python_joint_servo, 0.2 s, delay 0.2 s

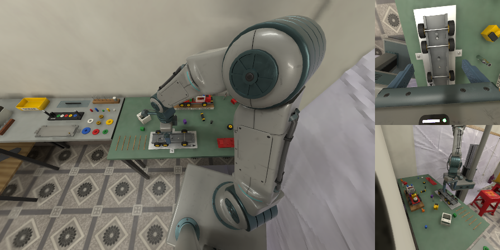R joints -38 20 23 121 -11 40 -40, 281 361 106, 0 1 -100, 95 31 0, 104. Torso joints 457. Base. Camera -9 187 674, 52 14 -84, 28 -96 1
arm.servo_j([-0.660, 0.346, 0.399, 2.117, -0.191, 0.698, -0.702])
arm.gripper.move(0.104)
torso.move(0.457)
base.move(0.000, 0.000, 0.000)

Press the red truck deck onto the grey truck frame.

arm.servo_j([-0.403, 0.211, 0.382, 2.332, -0.129, 0.608, -1.006])
arm.gripper.move(0.076)
